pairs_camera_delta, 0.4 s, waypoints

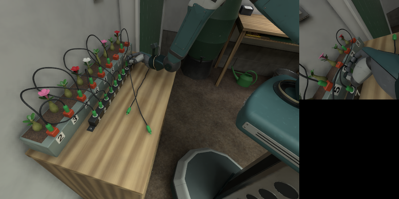R -119 -193 735, -98 18 3, -7 -55 83, 0, tips 18 39 106, 20 50 107, 6 45 63. Base. Camera 1335, 6 -69 -72

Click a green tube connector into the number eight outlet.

position x=+5 y=-3 z=+0 rotation rx=-2.0 ry=-4.7 rz=+6.8 thumb thumb_x=+0 thumb_y=+7 thumb_z=-4 index index_x=+1 index_y=-7 index_z=-5 middle middle_x=+0 middle_y=-1 middle_z=+1 | base forward=+0 left=+0 turn_left=+0.0
